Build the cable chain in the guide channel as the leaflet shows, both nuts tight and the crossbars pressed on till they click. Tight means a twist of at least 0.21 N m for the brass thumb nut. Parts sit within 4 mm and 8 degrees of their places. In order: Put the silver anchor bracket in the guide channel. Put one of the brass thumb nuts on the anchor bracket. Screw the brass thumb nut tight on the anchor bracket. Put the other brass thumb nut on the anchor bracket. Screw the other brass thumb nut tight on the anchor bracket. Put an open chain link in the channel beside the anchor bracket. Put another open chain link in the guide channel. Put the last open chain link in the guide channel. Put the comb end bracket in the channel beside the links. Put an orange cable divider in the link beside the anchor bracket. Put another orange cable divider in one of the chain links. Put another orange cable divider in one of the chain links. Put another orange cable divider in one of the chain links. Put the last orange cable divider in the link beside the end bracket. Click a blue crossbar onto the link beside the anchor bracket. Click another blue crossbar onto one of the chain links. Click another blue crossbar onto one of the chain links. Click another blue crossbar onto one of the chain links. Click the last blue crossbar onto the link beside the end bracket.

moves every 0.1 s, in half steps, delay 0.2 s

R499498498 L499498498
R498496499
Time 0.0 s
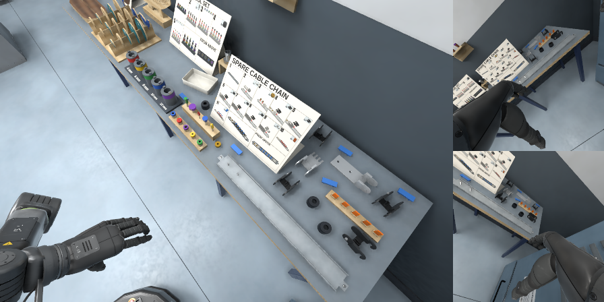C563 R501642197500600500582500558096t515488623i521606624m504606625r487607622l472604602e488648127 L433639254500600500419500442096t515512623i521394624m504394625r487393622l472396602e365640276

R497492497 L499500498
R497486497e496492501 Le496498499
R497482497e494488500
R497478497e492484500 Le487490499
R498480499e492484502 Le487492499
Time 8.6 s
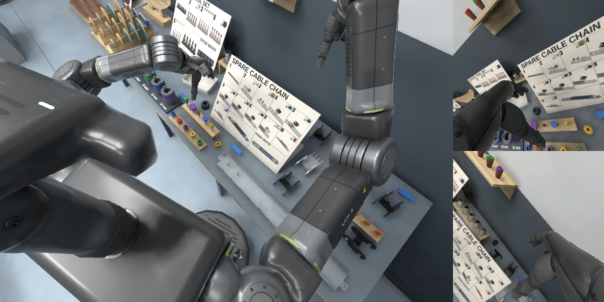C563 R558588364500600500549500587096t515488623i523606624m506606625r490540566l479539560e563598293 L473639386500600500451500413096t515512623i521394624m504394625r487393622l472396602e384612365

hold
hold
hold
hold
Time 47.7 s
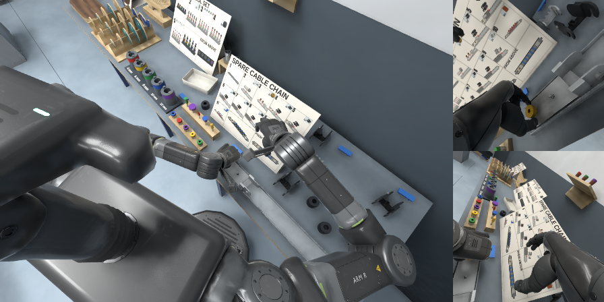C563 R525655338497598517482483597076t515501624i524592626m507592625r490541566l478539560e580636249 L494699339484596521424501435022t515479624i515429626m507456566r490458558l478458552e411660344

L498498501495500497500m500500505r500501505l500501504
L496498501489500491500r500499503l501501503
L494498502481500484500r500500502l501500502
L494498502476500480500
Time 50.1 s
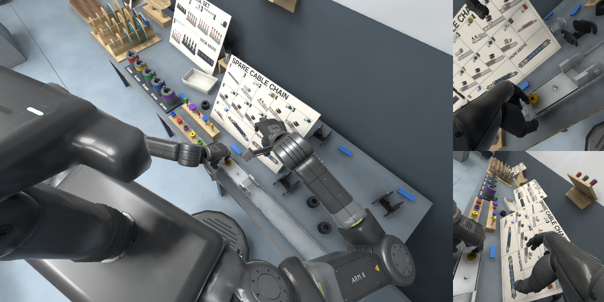C563 R524655339497599517482483597076t515501624i524592626m507592625r490541566l478539560e580635249 L488698338500600501424500434025t515480624i513424626m507456574r490460566l479461559e395658344

L506498463i501504500
L492498465i501506500e507508494
L479498477i501506500
L469498492
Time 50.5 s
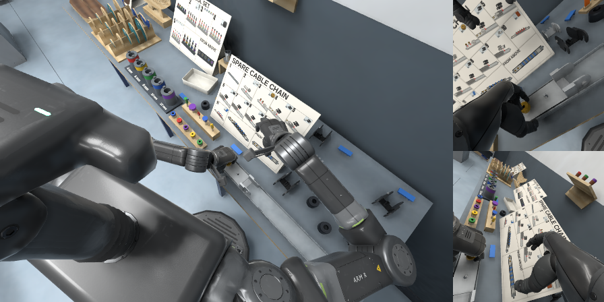C563 R525655338497598517482483597076t515501624i524592626m507592625r490541566l478539560e580636249 L493698331500600501424500435026t514480624i514422626m507456574r490460566l479461559e399661342

L467500509
L468500525
L477500537
L489500544i498496500
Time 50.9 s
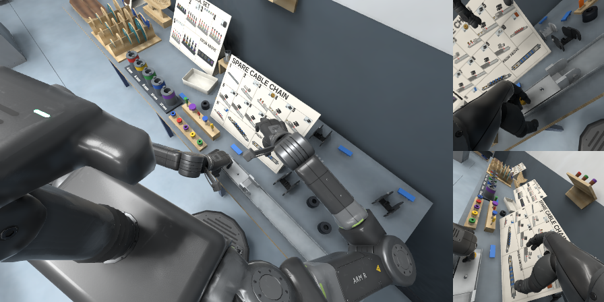C563 R525655338497598517482483597076t515501624i524592626m507592625r490541566l478539560e580636249 L487698330500600500424501435022t515480624i516429625m507456574r490460566l479461559e393660342

L507500540i498492500
L523500529i497489501
L532500510i498488501
L538500494i499489501
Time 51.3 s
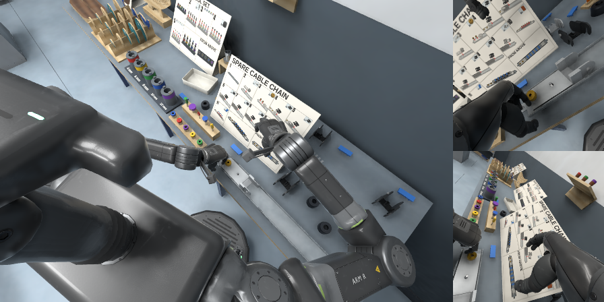C563 R524655338497598517482483597076t515501624i524592626m507592625r490541566l478539560e580636250 L485698337500600501424500435020t515480624i515434624m507456574r490460566l479461559e392657344

L533498476
L523498465e533512493
L508498462i501501500e519510493
L492498463i501504500
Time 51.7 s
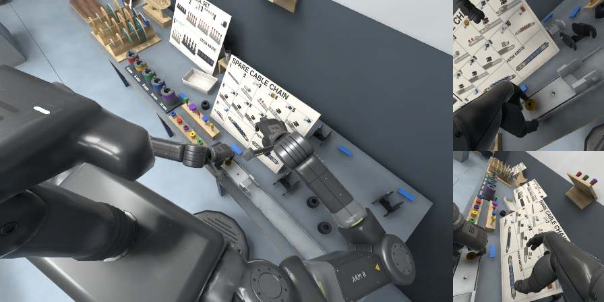C563 R525655338497599517482483597076t515501624i524592626m507592625r490541566l478539560e580636250 L492698336500600500424500434027t515480624i514420625m507456574r490460566l479461559e399660343

L477500477i501505500
L469500492i501505500
L467498509
L468500525i499503500
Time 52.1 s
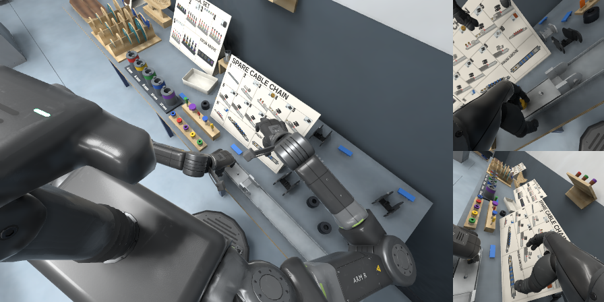C563 R525655338497598517482483597076t515501624i524592626m507592625r490541566l478539560e580636249 L490698329500600501424501435025t515480624i515424625m507456574r490460566l479461559e397661342

L476500540
L489500544
L507500540i498493501
L523500529i498490501
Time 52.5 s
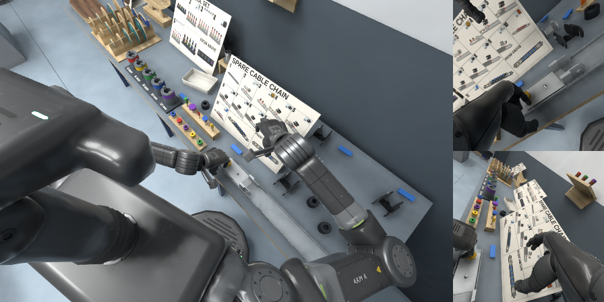C563 R525655338497598517482483597076t515501624i524592626m507592625r490541566l478539560e580636249 L485698333500600500424500435020t515480624i516434624m507456574r490460566l479461559e391658343

L532500510i498488501
L537500492i499489501e538506504
L535498476
L524498466i501499500
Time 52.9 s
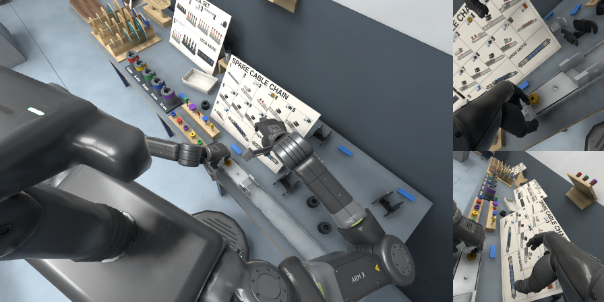C563 R524655339497599517482483597076t515501624i524592626m507592625r490541566l478539560e580636250 L488699338500600501425500434024t515480624i514425625m507456574r490460566l479461559e395658344

L506498463i501502500
L492498463i501504500
L479498475i501505500
L469498492
